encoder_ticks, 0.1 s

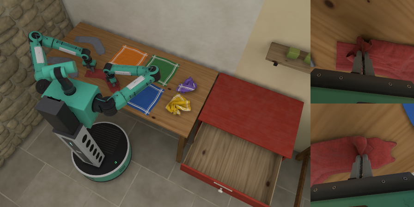R joints 91 31 -100 128 -95 82 -43, 403 -76 827, 0 0 -100, -66 -76 1, 3. L joints -66 142 53 120 97 -63 87, 487 173 827, 0 0 -100, 22 -98 0, 4. Torso joints 524. Base. Camera -537 -849 2385, 48 20 -85, 34 -94 -4
3088,2406,913,3501,972,2985,1563,3,1296,3663,2654,3408,3148,1335,3033,4,524,0,0,2048

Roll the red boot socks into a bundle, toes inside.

3081,2403,911,3516,968,2983,1581,0,1299,3656,2646,3432,3135,1341,3051,1,523,0,0,2048
